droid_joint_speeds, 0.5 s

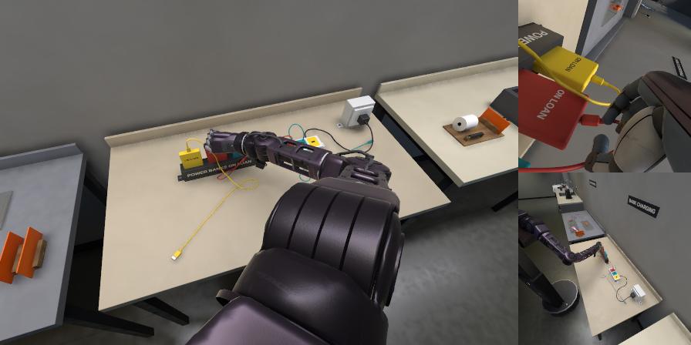R joints -16 51 7 83 -39 12 14, 473 -490 163, 76 -54 -36, 59 80 4, 6, tips 14 27 89, 15 54 92, 5 37 61, -8 34 54, -18 33 49. Torso joints 805. Base. Head -61 53. Camera 89 -73 717, 29 -53 -80, -88 -48 0

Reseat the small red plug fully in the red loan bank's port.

[-0.50, 0.10, 0.26, 0.47, 0.07, -0.25, 0.09, 0.86, 0.000, -0.018, 0.007, -0.003, 0.019, 0.006, 0.000, 0.000, 0.007, 0.000, 0.000, 0.006, 0.000, 0.000, 0.006, 0.000, 0.000, 0.000, 0.000, 0.00, 0.00]
